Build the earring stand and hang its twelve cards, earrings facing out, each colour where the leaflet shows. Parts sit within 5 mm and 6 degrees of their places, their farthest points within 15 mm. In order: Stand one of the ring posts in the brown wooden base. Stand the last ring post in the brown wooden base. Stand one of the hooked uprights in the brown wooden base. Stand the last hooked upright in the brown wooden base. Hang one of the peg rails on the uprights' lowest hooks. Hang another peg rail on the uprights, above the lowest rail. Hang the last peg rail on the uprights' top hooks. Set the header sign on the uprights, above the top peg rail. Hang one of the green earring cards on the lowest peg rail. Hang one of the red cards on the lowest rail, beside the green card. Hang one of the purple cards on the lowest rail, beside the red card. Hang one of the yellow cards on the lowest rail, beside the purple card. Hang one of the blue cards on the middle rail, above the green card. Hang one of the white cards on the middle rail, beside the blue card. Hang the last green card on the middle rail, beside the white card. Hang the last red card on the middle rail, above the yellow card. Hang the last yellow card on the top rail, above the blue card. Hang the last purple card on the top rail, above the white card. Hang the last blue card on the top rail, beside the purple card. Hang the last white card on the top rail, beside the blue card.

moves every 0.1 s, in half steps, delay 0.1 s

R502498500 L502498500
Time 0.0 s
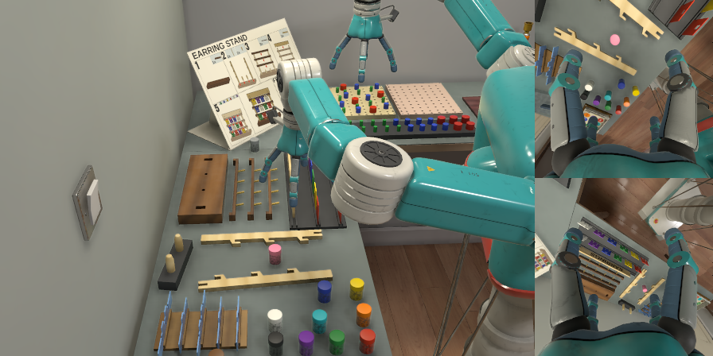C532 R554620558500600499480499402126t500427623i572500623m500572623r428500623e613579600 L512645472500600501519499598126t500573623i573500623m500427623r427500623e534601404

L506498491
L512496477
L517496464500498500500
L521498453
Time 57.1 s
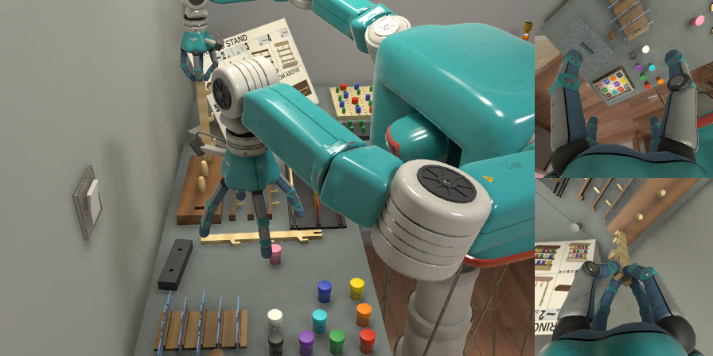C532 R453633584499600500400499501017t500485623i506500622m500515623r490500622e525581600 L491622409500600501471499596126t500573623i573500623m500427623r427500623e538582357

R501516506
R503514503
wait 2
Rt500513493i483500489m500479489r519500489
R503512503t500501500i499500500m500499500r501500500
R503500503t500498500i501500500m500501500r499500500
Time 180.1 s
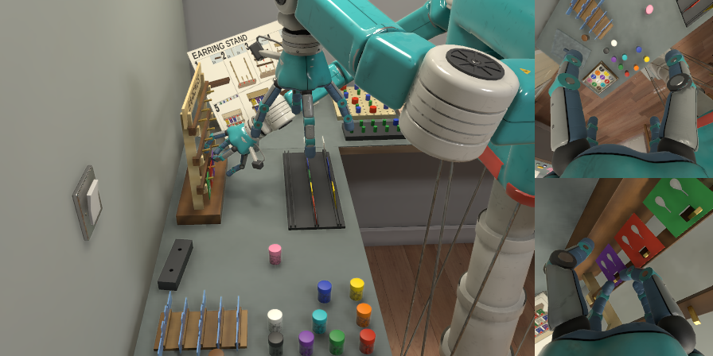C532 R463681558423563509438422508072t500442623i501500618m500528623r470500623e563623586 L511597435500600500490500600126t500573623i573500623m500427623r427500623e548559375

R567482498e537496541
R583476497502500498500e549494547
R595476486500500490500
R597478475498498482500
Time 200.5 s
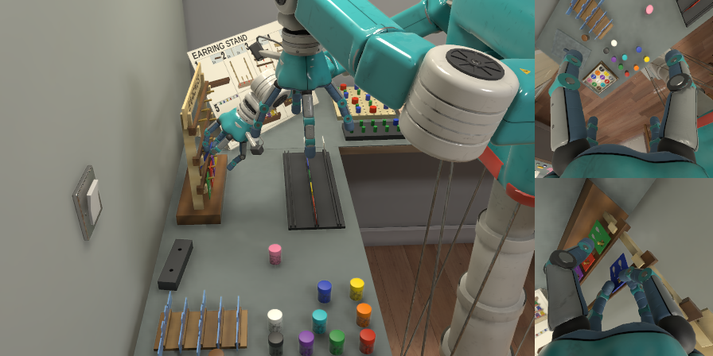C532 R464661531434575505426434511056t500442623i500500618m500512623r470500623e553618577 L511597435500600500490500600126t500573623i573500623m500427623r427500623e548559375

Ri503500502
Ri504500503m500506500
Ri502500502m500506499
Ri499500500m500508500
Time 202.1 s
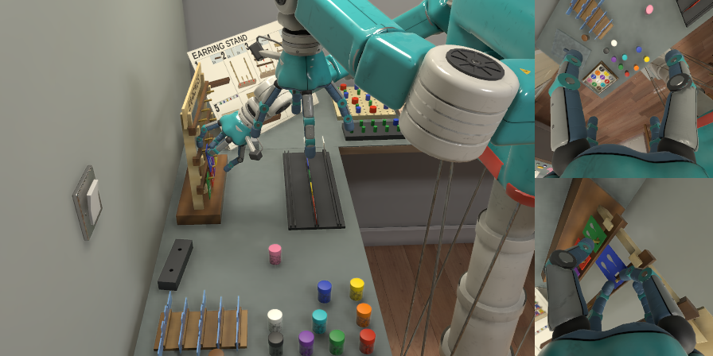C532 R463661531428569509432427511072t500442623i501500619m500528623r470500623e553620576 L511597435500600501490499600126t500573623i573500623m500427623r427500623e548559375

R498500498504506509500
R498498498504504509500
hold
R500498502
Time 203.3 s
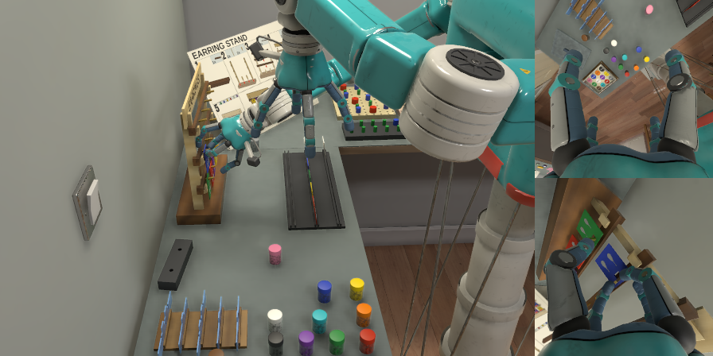C532 R462661531423563513438422510072t500442623i501500619m500528623r470500623e554622574 L511597435500600500490499600126t500573623i573500623m500427623r427500623e548559375

R520494500
R541488500500502500500e515502521
R566482500e523504532
R582478503500500498500
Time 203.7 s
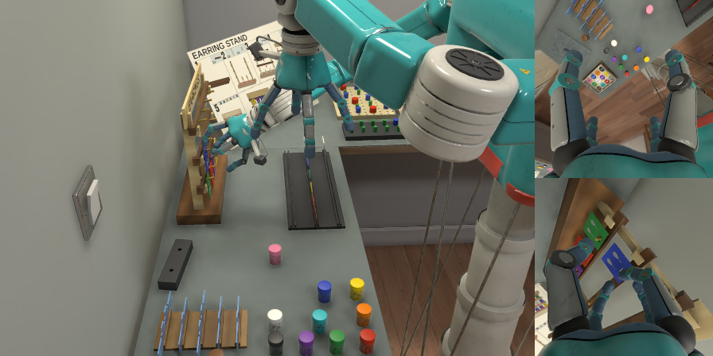C532 R467660531423563514438422511072t500442623i501500619m500528623r470500623e556622576 L511597435500600501490499600126t500573623i573500623m500427623r427500623e548559375

R590484520500498492500
R588492541499498486500
R582502558498498482500
R576508568497498478500e552474571
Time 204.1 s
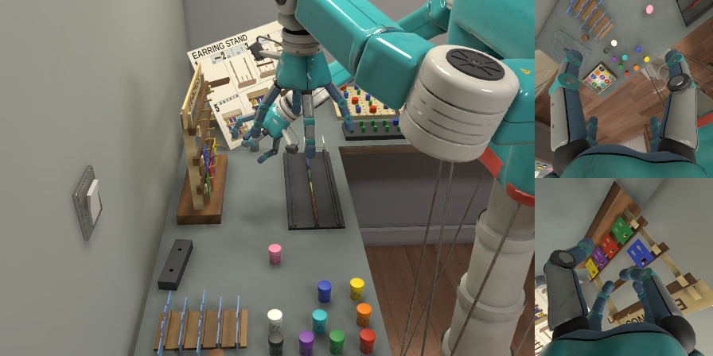C532 R486658536428568512433427510072t500442623i501500619m500528623r470500623e564623587 L511597435500600501490499600126t500573623i573500623m500427623r427500623e548559375

R575512572497498476500e552464573
R573512573497498476500
R574514570497498476500
R572512571497498478500
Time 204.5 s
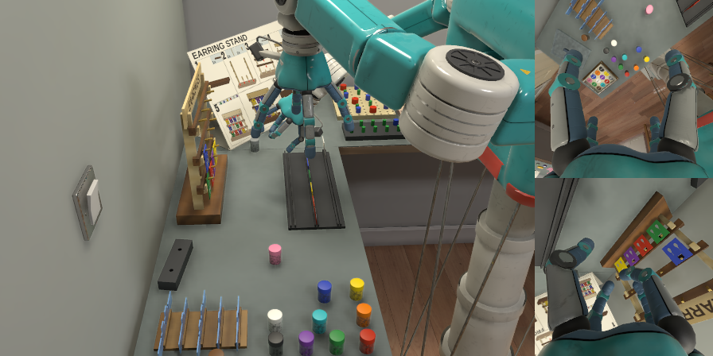C532 R502660552440580510421439511072t500442623i501500619m500528623r470500623e576616602 L511597435500600501490499600126t500573623i573500623m500427623r427500623e548559375

R572512571497498478500
R575512572495498477500
R574512570495498477500
R572512571497498476500
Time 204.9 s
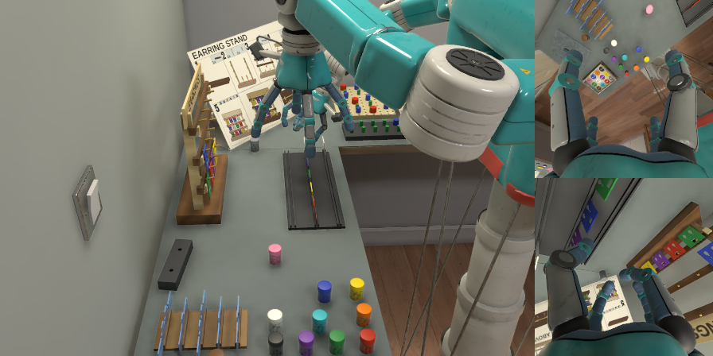C532 R520664569456590506411456511072t500442623i501500619m500528623r470500623e592601616 L511597435500600501490499600126t500573623i573500623m500427623r427500623e548559375

R572512571497496478500
R572514571497496478500
R569522567497498478500
R560530561498498480500
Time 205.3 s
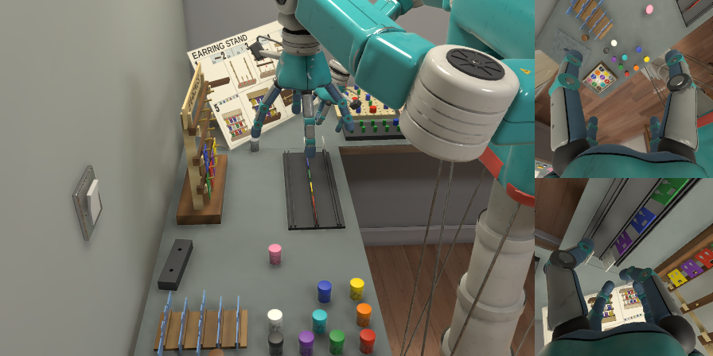C532 R533667582469595503405469509072t500442623i501500619m500528623r470500623e600588621 L511597435500600501490500600126t500573623i573500623m500427623r427500623e548559375

R544546546499498486500
R529558531498500490500
R517556515499500494500
R507542505e497530497
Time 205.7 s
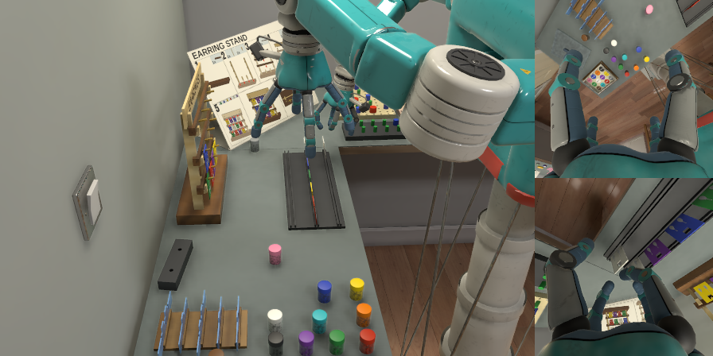C532 R542678590479598502403479509072t500442623i501500619m500528623r470500623e604584622 L511597435500600501490499600126t500573623i573500623m500427623r427500623e548559375

R502522500e495518497
hold
R500498500
hold
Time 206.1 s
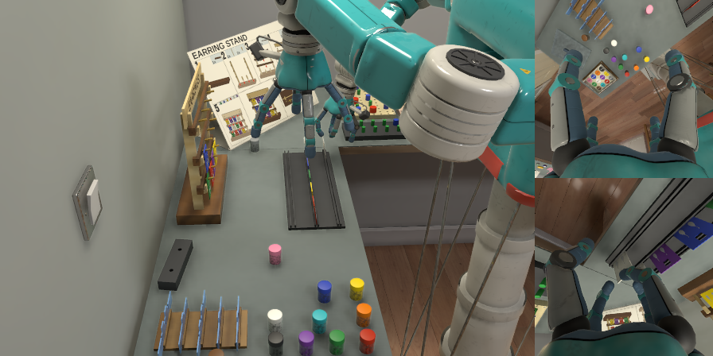C532 R543683591479598502403479508072t500442623i501500619m500528623r470500623e603588622 L511597435500600500490500600126t500573623i573500623m500427623r427500623e548559375

R500498500
R496504501501500494500
R490508502501500487500
R488512502501500484500
R488514502501500484500
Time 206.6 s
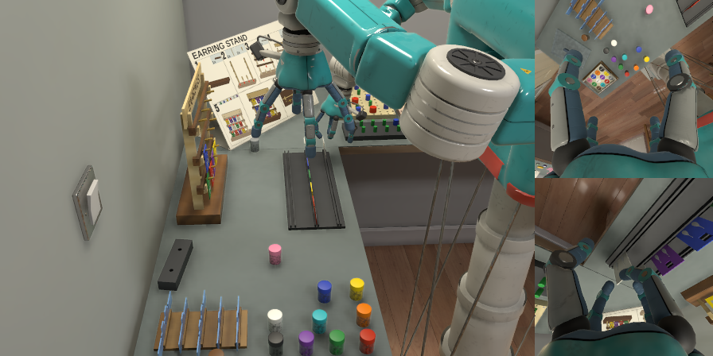C532 R541684591485599502401485508072t500442623i501500619m500528623r470500623e601590621 L511597435500600500490499600126t500573623i573500623m500427623r427500623e548559375

R492516502499500488500
R498516500
R502510500500500502500
R502504500499498506500
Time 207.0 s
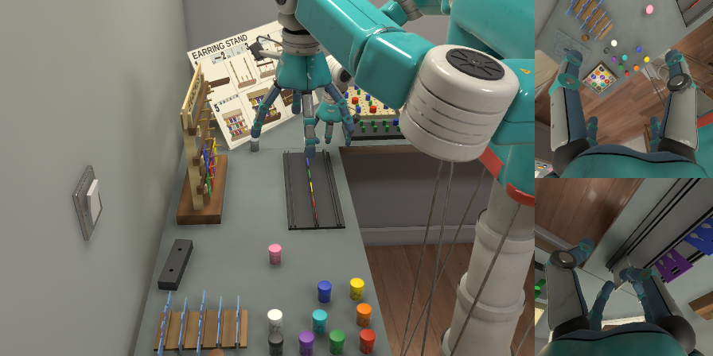C532 R540688591492600502401492508072t500442623i501500619m500528623r470500623e598595619 L511597435500600500490499600126t500573623i573500623m500427623r427500623e548559375

R504500499499500506500
R504500499499500506500
hold
R500498502500500502500
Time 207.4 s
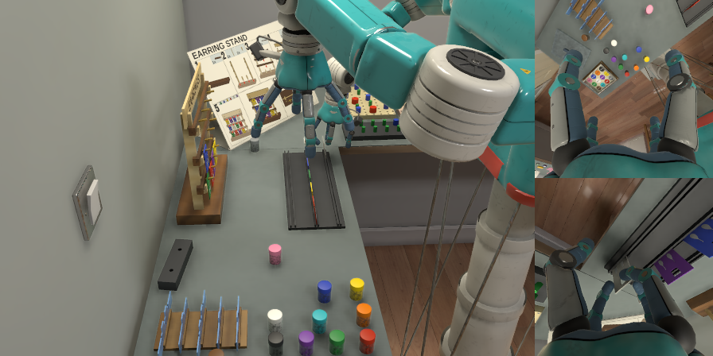C532 R541689591488599501401488508072t500442623i501500619m500528623r470500623e599595620 L511597435500600500490500600126t500573623i573500623m500427623r427500623e548559375

R500496502
hold
Rm500493501
Rm500494501
Rm500494501
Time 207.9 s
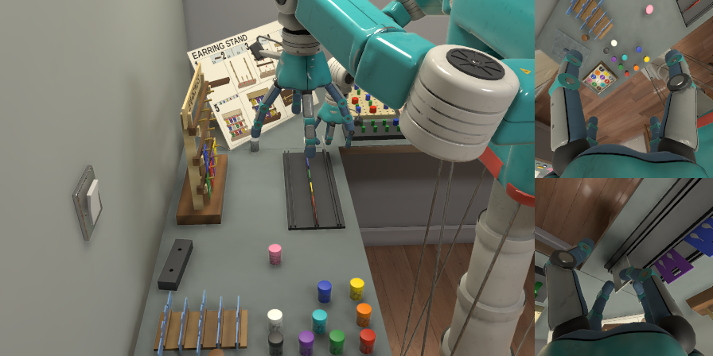C532 R540689591488599502401488508070t500442623i501500619m500526624r470500623e599595620 L511597435500600500490500600126t500573623i573500623m500427623r427500623e548559375

Rm500494501
Rm500493500
Rm500492499
Rm500491498
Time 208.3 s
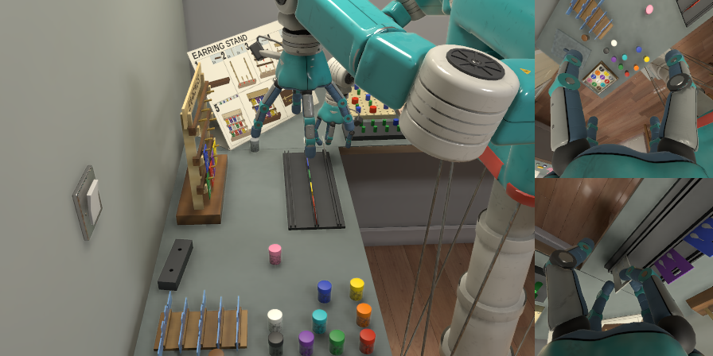C532 R541689591488599502401488508064t500442623i501500619m500520625r470500623e599595620 L511597435500600500490500600126t500573623i573500623m500427623r427500623e548559375

hold
Rm500496499
Rm500497500
Rm500496499
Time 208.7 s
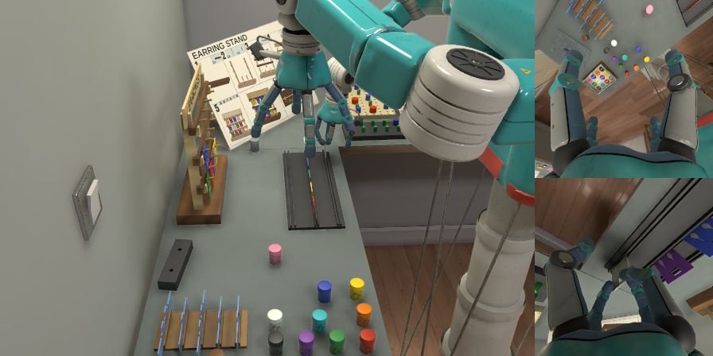C532 R540689591488599502401488508057t500442623i501500619m500513624r470500623e599595620 L511597435500600500490500600126t500573623i573500623m500427623r427500623e548559375

Ri500500499m500495498
Rm500494498
R502494500m500494497
R502478500m500494497
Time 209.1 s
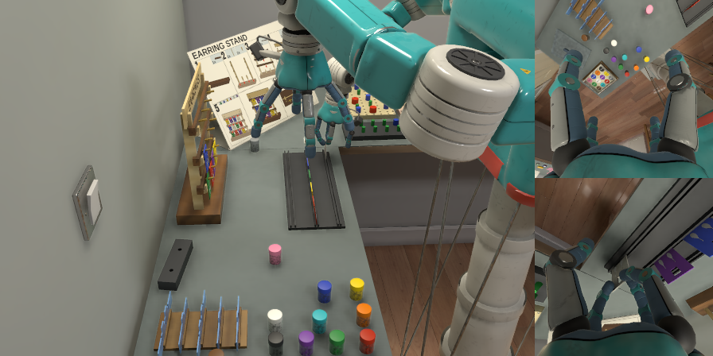C532 R540689591488599502401488508056t500442623i501500618m500512624r470500623e599595620 L511597435500600500490500600126t500573623i573500623m500427623r427500623e548559375

R502458500
R502432500
R499412496
R482410483499500506500
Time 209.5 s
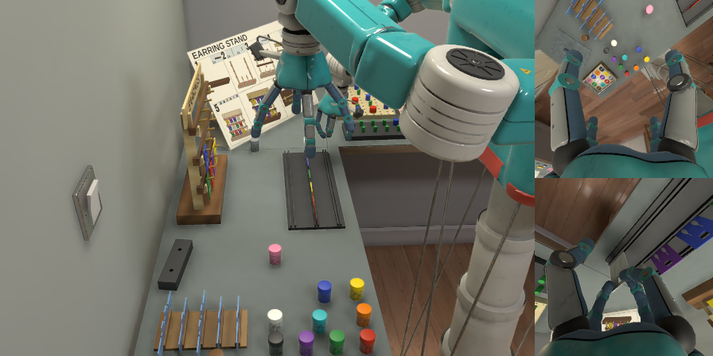C532 R540680591488599502401487508055t500442623i501500618m500511623r470500623e600588621 L511597435500600500490500600126t500573623i573500623m500427623r427500623e548559375

R460422466501500512500
R440446449500502518500
R428470440501502522500
R421482435501502524500
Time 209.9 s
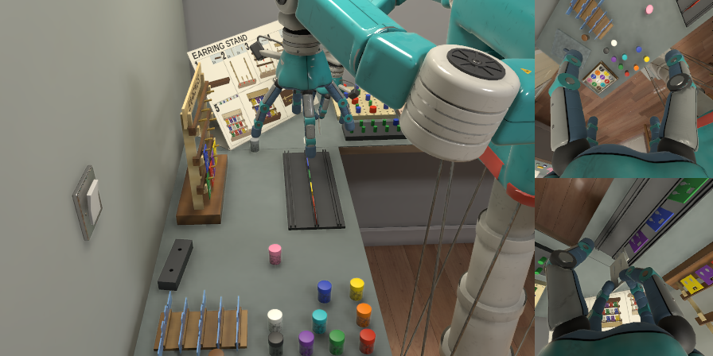C532 R532665584479598502403479509055t500442623i501500618m500511623r470500623e597582621 L511597435500600500490500600126t500573623i573500623m500427623r427500623e548559375

R420486433499500525500
R420486433499500525500
R422484433501502524500
R420484433501502526500
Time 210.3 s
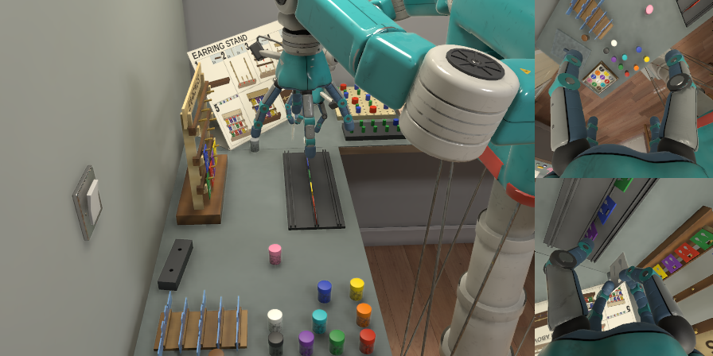C532 R515662570463593502408463509055t500442623i501500618m500511623r470500623e587597616 L511597435500600500490500600126t500573623i573500623m500427623r427500623e548559375

R420484433500502527500
R422484433499500525500
R423486435499500525500e444538448
R420488443501502522500e446530446
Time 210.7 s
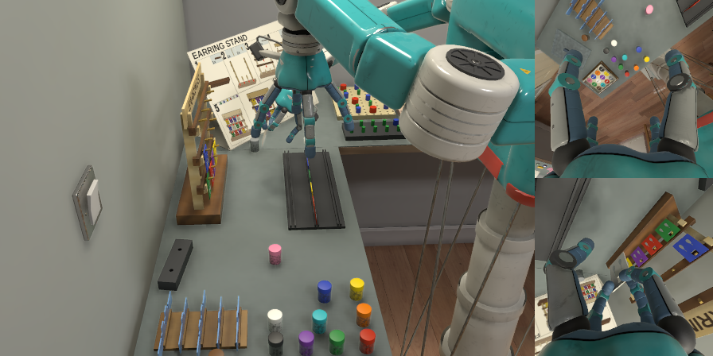C532 R497659556446584503416446510055t500442623i501500618m500511623r470500623e575609606 L511597435500600500490500600126t500573623i573500623m500427623r427500623e548559375

R421492453500502518500e450524447
R424498467501500512500
R429504482500500508500
R439504492
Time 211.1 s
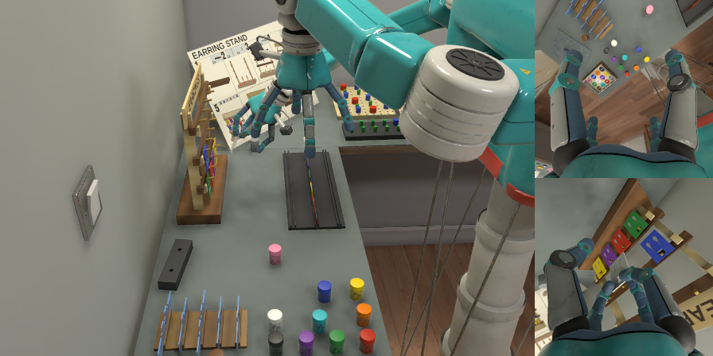C532 R479658546436577504424436511055t500442623i501500618m500511623r470500623e564615595 L511597435500600501490499600126t500573623i573500623m500427623r427500623e548559375

R455506499
R478502501
R494498501
hold
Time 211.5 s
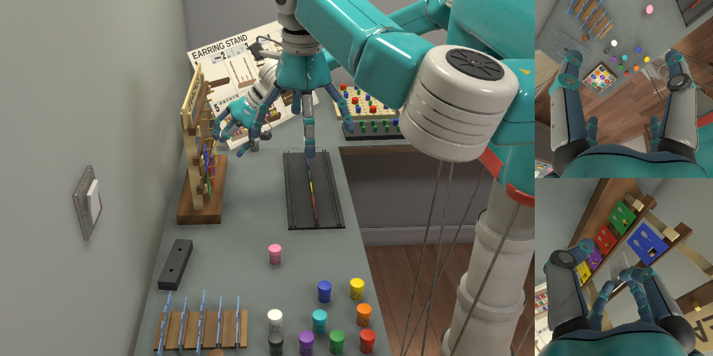C532 R469660545435576504425435511055t500442623i501500618m500511623r470500623e559615589 L511597435500600500490500600126t500573623i573500623m500427623r427500623e548559375

hold
R500498500501500504500
R496498501504500507500
R490498500
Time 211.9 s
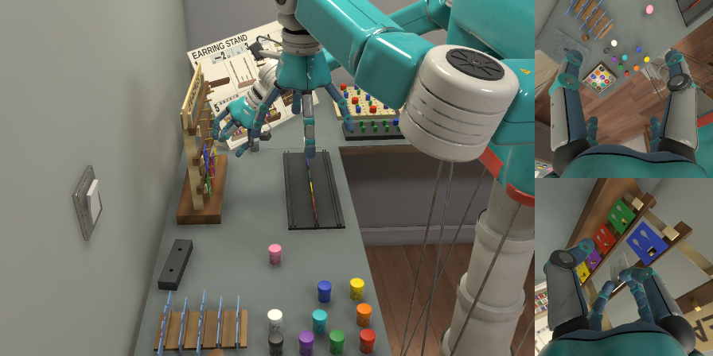C532 R468660545433574505427433510055t500442623i501500618m500511623r470500623e559616589 L511597435500600500490500600126t500573623i573500623m500427623r427500623e548559375

R486500501501502504500
R485500499
R488500501
R492498502
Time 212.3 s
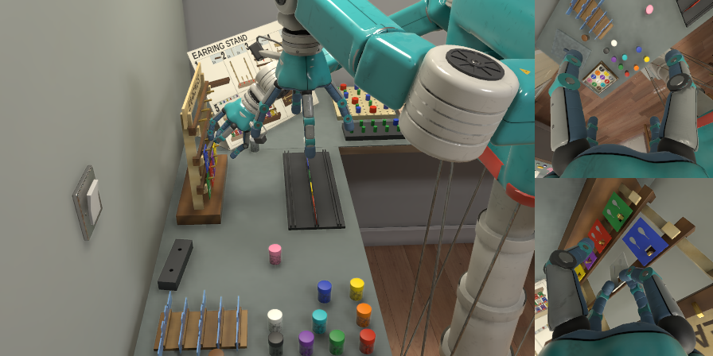C532 R465660545432573505428432511055t500442623i501500618m500511623r470500623e558616587 L511597435500600501490499600126t500573623i573500623m500427623r427500623e548559375

hold
hold
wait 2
R502496500i500500501m500506500
Ri501500502
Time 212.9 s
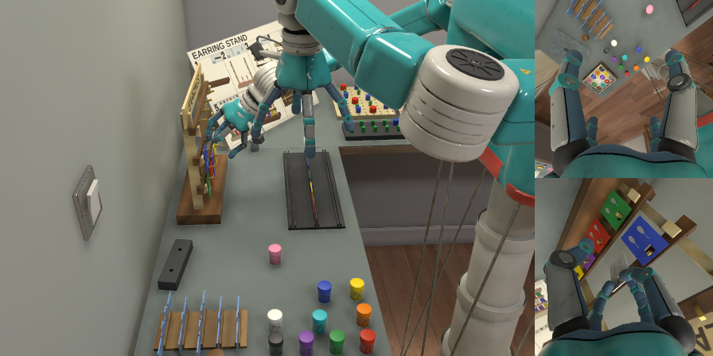C532 R465661545432573505428432511055t500442623i501500618m500511623r470500623e558616586 L511597435500600501490499600126t500573623i573500623m500427623r427500623e548559375

Ri500500502m500506500
Ri500500501m500506499
Rm500506499
Ri500500499m500507500
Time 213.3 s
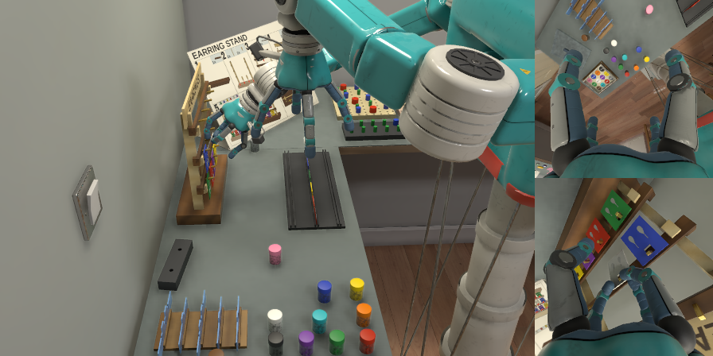C532 R465661545432573505428432511061t500442623i501500620m500517623r470500623e558616586 L511597435500600500490500600126t500573623i573500623m500427623r427500623e548559375

Rm500509501
Ri500500499
hold
hold
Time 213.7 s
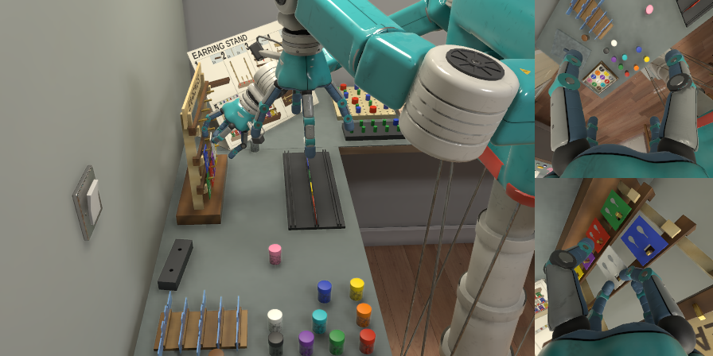C532 R465661545432573505428432511070t500442623i501500619m500526623r470500623e558616586 L511597435500600500490500600126t500573623i573500623m500427623r427500623e548559375

R500498498503502505500
R496500499504504511500
R495500497505504513500
R496500499505506513500
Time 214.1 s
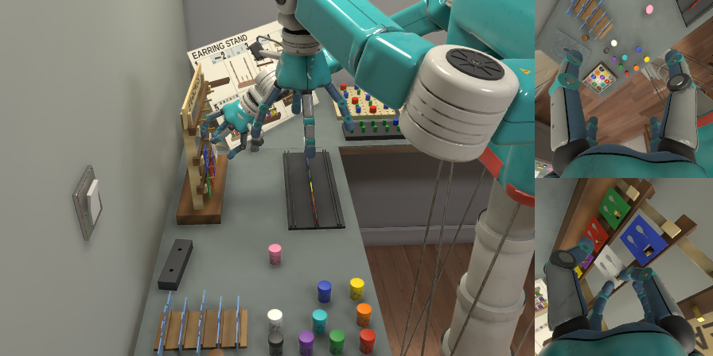C532 R464661545429570508431429510072t500442623i501500618m500528623r470500623e558617586 L511597435500600500490500600126t500573623i573500623m500427623r427500623e548559375

R496500499504506511500
R498500498504504511500
R500498498504502507500
hold
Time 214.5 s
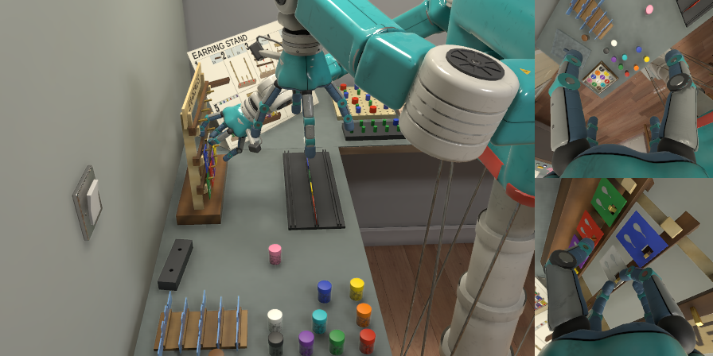C532 R462661545424563513438422510072t500442623i501500618m500528623r470500623e559620583 L511597435500600501490499600126t500573623i573500623m500427623r427500623e548559375

hold
R520492500
R543486499e518498525
R567480500500500498500
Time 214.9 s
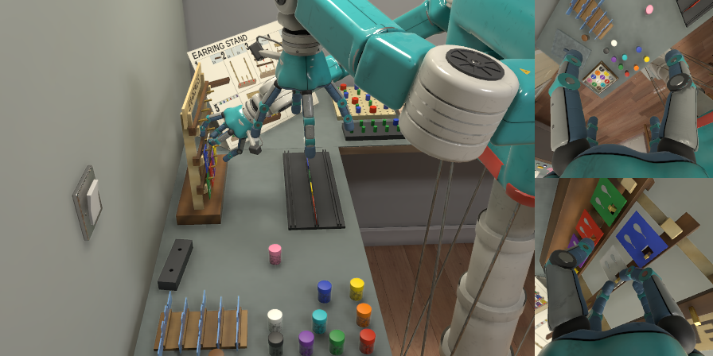C532 R464661544423562513438422510072t500442623i501500618m500528623r470500623e560621584 L511597435500600501490499600126t500573623i573500623m500427623r427500623e548559375

R585478498499500496500
R596488500499500486500
R598500502497498476500
R595510502496496470500e528486535
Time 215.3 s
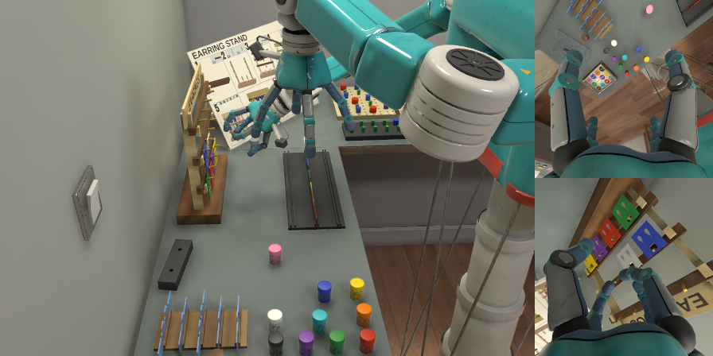C532 R483658544427568513433426510072t500442623i501500618m500528623r470500623e569620594 L511597435500600501490499600126t500573623i573500623m500427623r427500623e548559375

R590518501495496466500e523484530
R588520502496496464500
R588520502496496462500
R586518502496496464500
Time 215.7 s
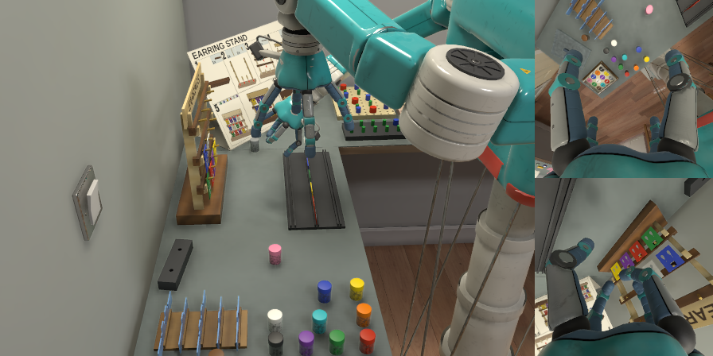C532 R500661544443582509419443510072t500442623i501500618m500528623r470500623e572618599 L511597435500600501490499600126t500573623i573500623m500427623r427500623e548559375

R586520502494496464500
R584528503494496464500
R578538502495496468500
R557550500497498476500
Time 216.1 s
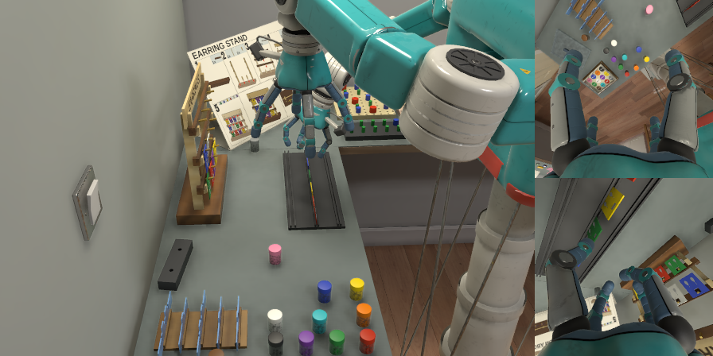C532 R519667545467594504406466509072t500442623i501500618m500528623r470500623e577617602 L511597435500600500490500600126t500573623i573500623m500427623r427500623e548559375

R537560500499498484500
R520558500
R508544498500500498500
R502524500
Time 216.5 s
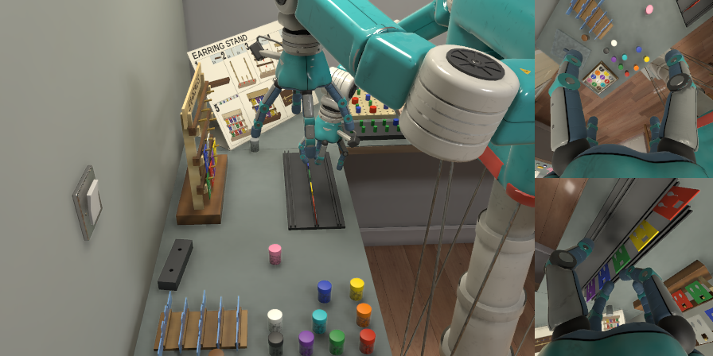C532 R529679545479598502403479508072t500442623i501500618m500528623r470500623e582620602 L511597435500600500490500600126t500573623i573500623m500427623r427500623e548559375

R500506500500500500500
hold
hold
hold
R498504500501500494500
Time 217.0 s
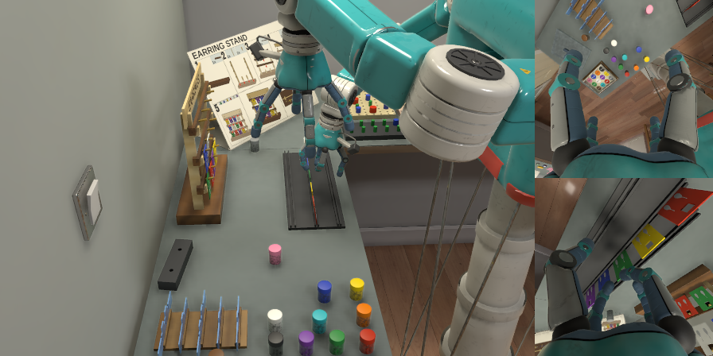C532 R529682545479598502403479508072t500442623i501500618m500528623r470500623e582622601 L511597435500600500490500600126t500573623i573500623m500427623r427500623e548559375

R494510501499500488500
R490514500501500484500
R490516500501500484500
R494518499499500488500
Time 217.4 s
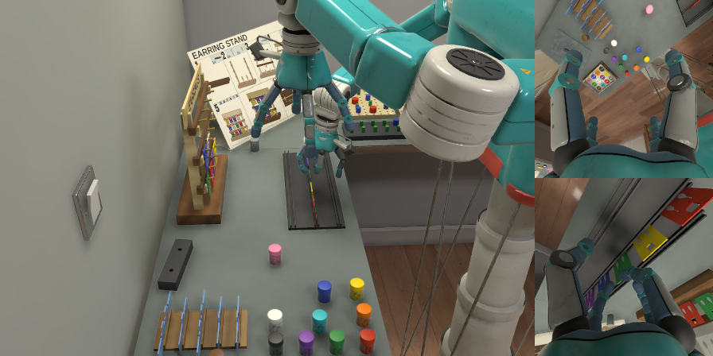C532 R527685545488599502401488508072t500442623i501500618m500528623r470500623e578623598 L511597435500600500490500600126t500573623i573500623m500427623r427500623e548559375

R498518500
R502512502e498500500
R504504501501500504500
R502500500500500508500
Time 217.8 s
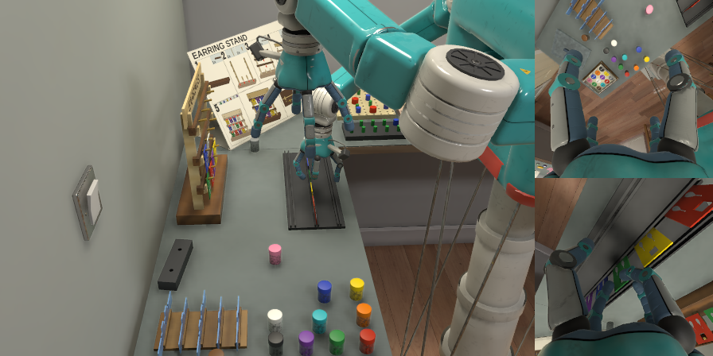C532 R527689545492600502401492508072t500442623i501500618m500528623r470500623e578623598 L511597435500600500490500600126t500573623i573500623m500427623r427500623e548559375

R502500500499500506500
hold
R502498500500500502500
hold
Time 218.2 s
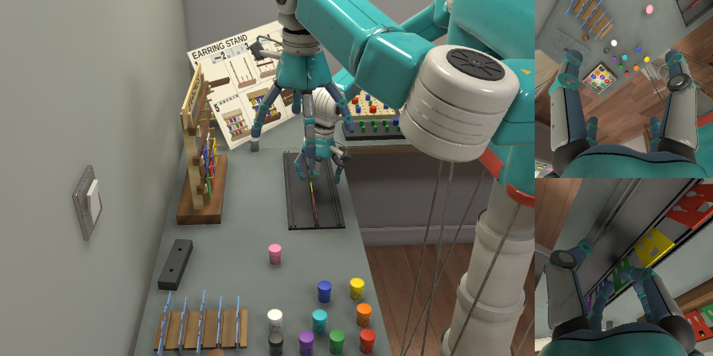C532 R527689545489599502401489508072t500442623i501500618m500528623r470500623e579623598 L511597435500600501490499600126t500573623i573500623m500427623r427500623e548559375

hold
Rm500492500
Rm500494501
Rm500494501
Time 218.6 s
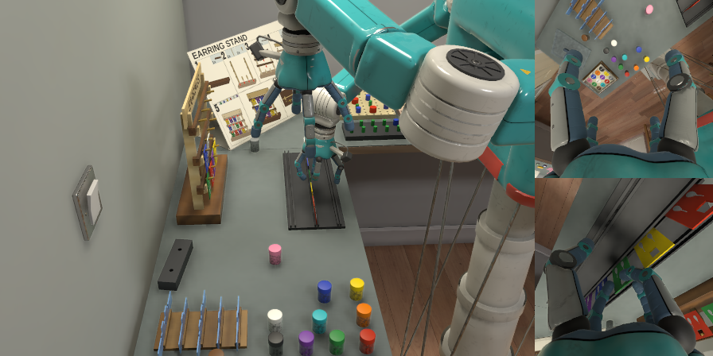C532 R527689545488599502401488508069t500442623i501500618m500525624r470500623e579623598 L511597435500600500490500600126t500573623i573500623m500427623r427500623e548559375

Rm500494501
Rm500493500
Rm500492499
Rm500492499
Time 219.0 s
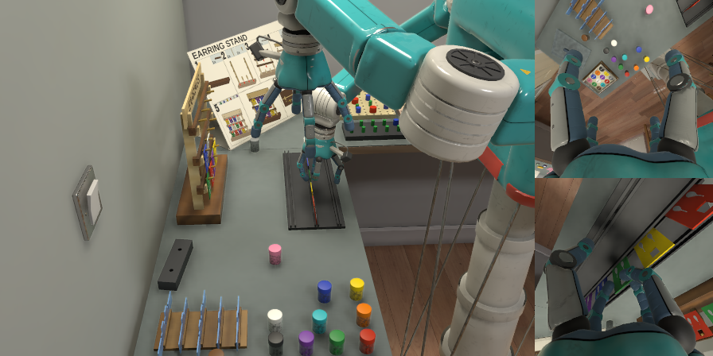C532 R527689545488599502401488508062t500442623i501500618m500518625r470500623e579623598 L511597435500600500490500600126t500573623i573500623m500427623r427500623e548559375

Rm500495499
hold
Rm500497499
Rm500496498
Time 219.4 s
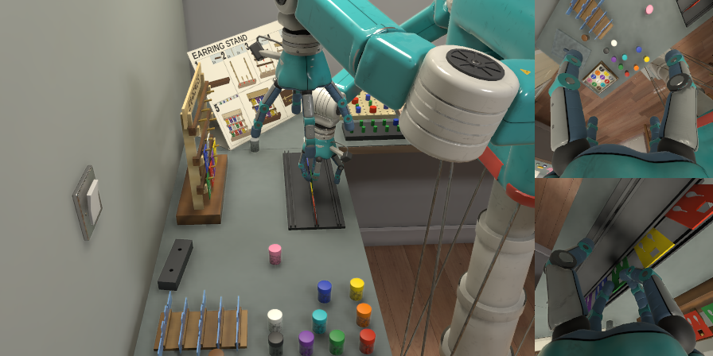C532 R527689545488599502401488508057t500442623i501500618m500513624r470500623e579623598 L511597435500600500490500600126t500573623i573500623m500427623r427500623e548559375

Rm500494497
R502494502i500500501m500493497
R502476502m500493497
R500456502m500493497
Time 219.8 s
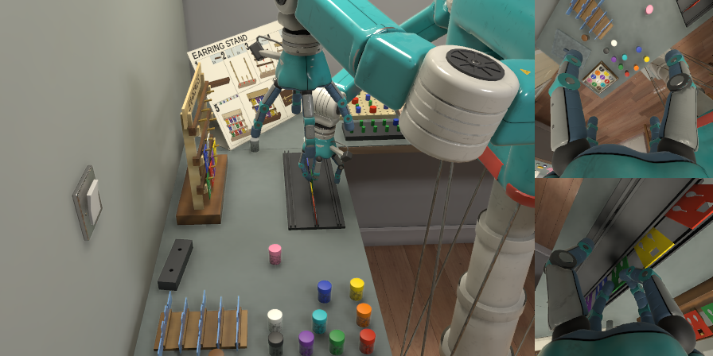C532 R527689545488599502401488508056t500442623i501500619m500512623r470500623e579623598 L511597435500600501490499600126t500573623i573500623m500427623r427500623e548559375

R488434502499500506500
R471422510501500512500
R445430518501502522500
R421446525501502533500
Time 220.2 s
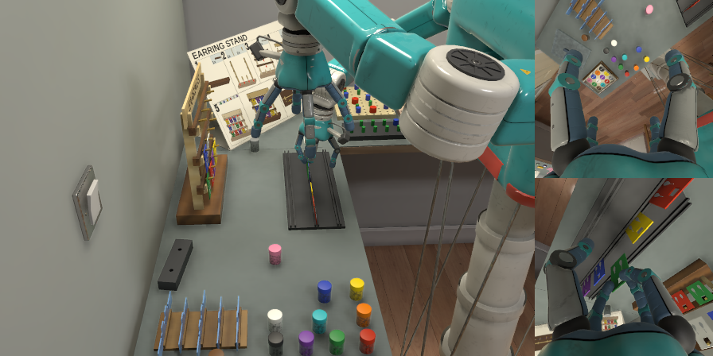C532 R522675546482598502402482508056t500442623i500500619m500512623r470500623e577618601 L511597435500600501490499600126t500573623i573500623m500427623r427500623e548559375

R410454529500502537500
R408454530500502537500
R408456530500502539500
R408456528500502539500
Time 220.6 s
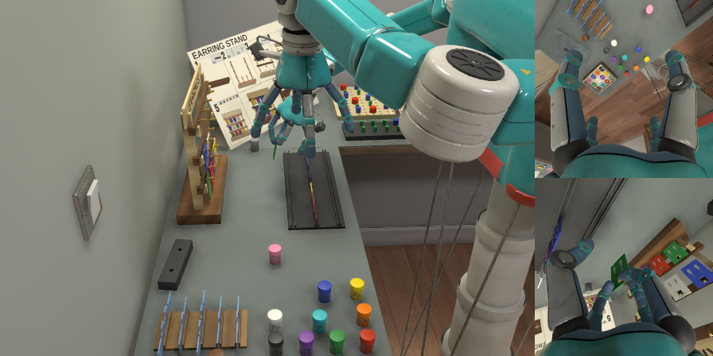C532 R500664553454589503412454510056t500442623i500500619m500512623r470500623e575614603 L511597435500600501490499600126t500573623i573500623m500427623r427500623e548559375

R409464525501502533500e485492495
R412472521500500527500
R417484514500500520500
R424494510501500512500
